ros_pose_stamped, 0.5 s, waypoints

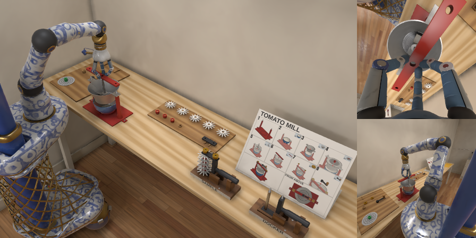R 333 -223 1027, -7 1 -100, 95 -30 -7, 20, tips 0 -26 146, 9 11 142, -9 11 142. Base. Camera -927 -1212 1987, 71 32 -63, 40 -91 0
pose: {position: {x: 0.3328, y: -0.2231, z: 1.0266}, orientation: {x: -0.806, y: -0.590, z: 0.025, w: 0.026}}
gripper: {position: 0.0200}
thumb: {thumb_x: 0.0000, thumb_y: -0.0259, thumb_z: 0.1465}
index: {index_x: 0.0090, index_y: 0.0107, index_z: 0.1421}
middle: {middle_x: -0.0092, middle_y: 0.0108, middle_z: 0.1422}
base: {forward: 0.0000, left: 0.0000, turn_left: 0.000}

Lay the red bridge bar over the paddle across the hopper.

pose: {position: {x: 0.3305, y: -0.2252, z: 1.0261}, orientation: {x: -0.806, y: -0.590, z: 0.027, w: 0.028}}
gripper: {position: 0.0052}
thumb: {thumb_x: 0.0000, thumb_y: -0.0096, thumb_z: 0.1399}
index: {index_x: 0.0060, index_y: -0.0003, index_z: 0.1381}
middle: {middle_x: -0.0062, middle_y: -0.0003, middle_z: 0.1382}
base: {forward: 0.0001, left: 0.0004, turn_left: 0.000}
